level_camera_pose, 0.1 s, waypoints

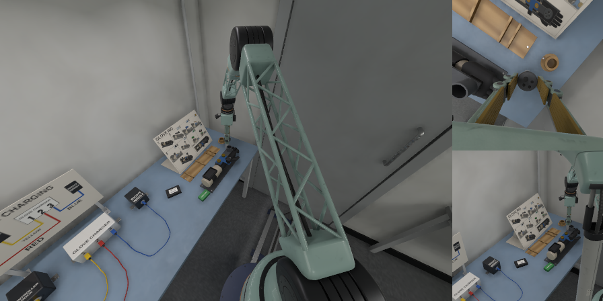R 9 756 928, 0 100 0, 8 0 100, 58. Base. Head -14 44. Camera 857, 0 69 72, 100 0 0
R502689482500600500508500600058 B500500500 E500500

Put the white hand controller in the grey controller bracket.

R502689482501600499509501600044 E502500
